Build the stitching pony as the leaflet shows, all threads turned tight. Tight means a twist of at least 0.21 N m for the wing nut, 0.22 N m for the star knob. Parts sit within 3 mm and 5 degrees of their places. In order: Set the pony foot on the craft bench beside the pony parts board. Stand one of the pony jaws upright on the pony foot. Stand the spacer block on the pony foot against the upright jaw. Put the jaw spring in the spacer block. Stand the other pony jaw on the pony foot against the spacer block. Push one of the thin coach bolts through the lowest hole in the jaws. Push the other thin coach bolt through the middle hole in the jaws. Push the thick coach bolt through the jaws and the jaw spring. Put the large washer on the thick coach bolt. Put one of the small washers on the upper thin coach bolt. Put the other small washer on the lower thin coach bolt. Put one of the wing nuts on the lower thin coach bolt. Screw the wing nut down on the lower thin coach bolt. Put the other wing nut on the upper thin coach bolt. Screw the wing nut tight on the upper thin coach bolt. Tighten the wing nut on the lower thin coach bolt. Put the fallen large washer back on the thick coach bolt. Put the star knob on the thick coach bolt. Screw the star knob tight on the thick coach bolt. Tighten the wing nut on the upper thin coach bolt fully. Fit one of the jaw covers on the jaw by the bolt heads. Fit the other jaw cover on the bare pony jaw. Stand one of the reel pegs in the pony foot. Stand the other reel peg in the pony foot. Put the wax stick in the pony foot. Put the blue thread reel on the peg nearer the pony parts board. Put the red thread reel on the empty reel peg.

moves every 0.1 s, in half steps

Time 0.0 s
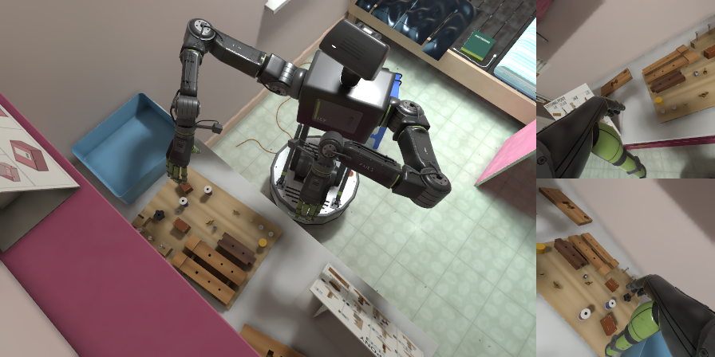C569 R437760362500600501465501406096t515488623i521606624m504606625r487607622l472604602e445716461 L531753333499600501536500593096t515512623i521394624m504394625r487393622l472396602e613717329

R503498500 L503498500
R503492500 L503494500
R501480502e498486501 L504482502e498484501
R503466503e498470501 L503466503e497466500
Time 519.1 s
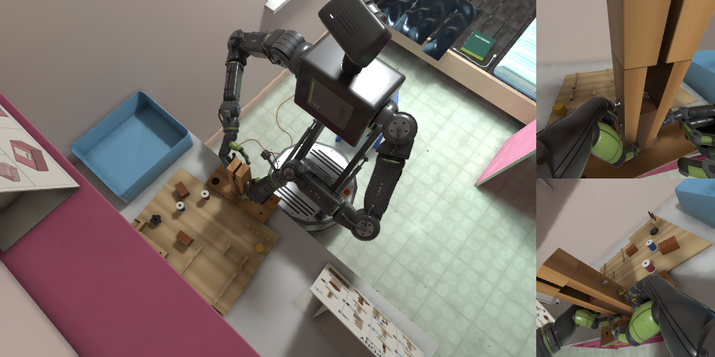C569 R477788374563526427423528443033t515514624i513581625m506543574r490540566l478539559e475765498 L481797355451581533556500583027t518481624i515424625m506455563r490458556l478458551e581765314

R500482500i503493500
Ri504492500
hold
Ri503497500 L503520504
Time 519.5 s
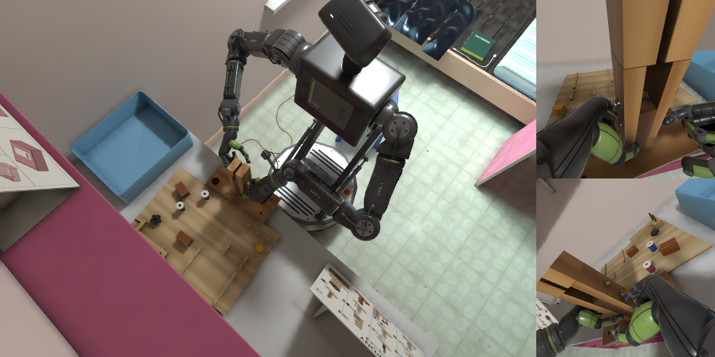C569 R478786374563526427423528443031t515514624i514576625m506543574r490540566l478539559e475765498 L481797355451581532556501583027t518481624i515423625m506455563r490458556l478458551e581765314

R499494497i503498500
R497492494 L503516506
R494488490i504500500 L507514508
R493488487 L506512510
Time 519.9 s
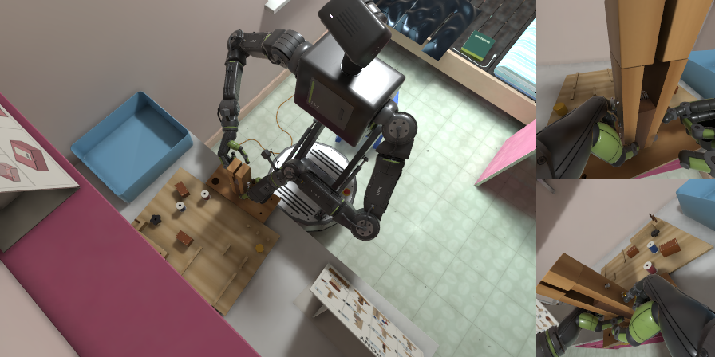C569 R477786373563526427423528443029t515514624i515573625m506543574r490540566l478539559e475765497 L482797355451581532556501583026t518479624i515421625m506455563r490458556l478458551e581765315

R495488488i504503501 L508510511t501462487
Ri503505501
R498492495i503507501 Lt501467488
Ri503508501 L505510507
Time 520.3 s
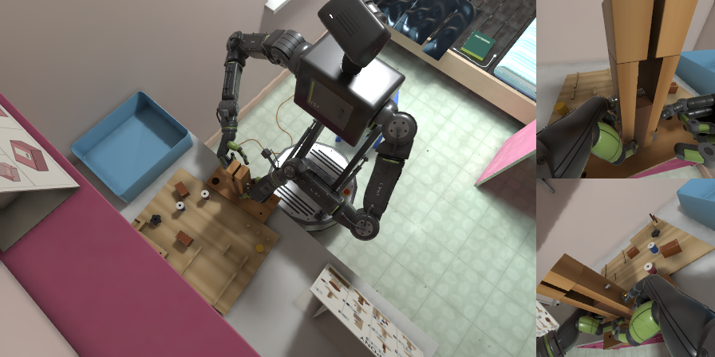C569 R476785372563526427423528443029t515514624i515573625m506543574r490540566l478539559e474766496 L482797356451581532556500583024t518476623i515418625m506455563r490458556l478458551e581765315

Ri503509501
Ri503510501
Ri503511501 Lt500469489
R498492492i503512501 L507506508
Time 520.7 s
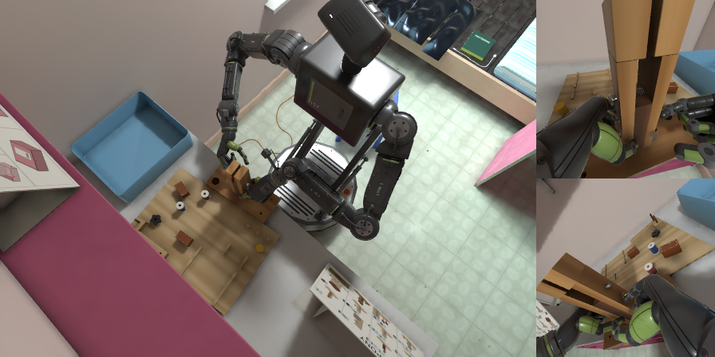C569 R476785372563526427423528443030t515514624i515574625m506543574r490540566l478539559e474766496 L482796356451581532555500583024t518475623i514417625m506455563r490458556l478458551e581765315

R494492490i504513501 L507502508
Ri504514500
Ri503515500 Lt500472490
Ri503516500
hold
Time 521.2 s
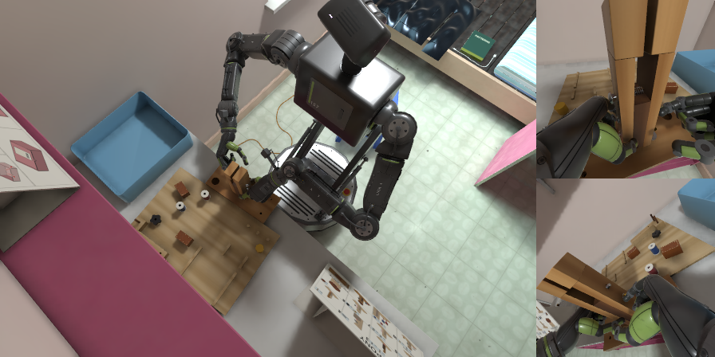C569 R476785371563526427423528443030t515514624i516575625m506543574r490540566l478539559e474766496 L482796356452581532555500583023t518473623i514415625m506455563r490458556l478458551e581765315

R497496494i503517500 L507504508e496498500
R495496488i502518500 L507500508
R492498485 L507496508
R493498487i502520500
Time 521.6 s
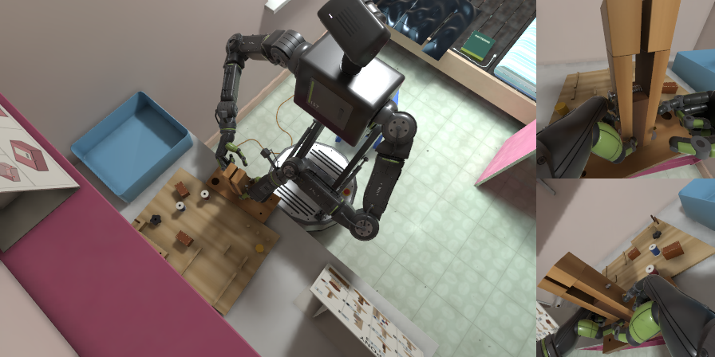C569 R475785370563526427423527443029t515514624i516573625m506543574r490540566l478539559e474767495 L482796356452582532555499583022t519471622i513413625m506455563r490458556l478458551e580764314

Ri502522500
Ri502523500
Ri501525499 Lt499475491
R497500494i501525499
R496502491i501526499
R495502488i501527499
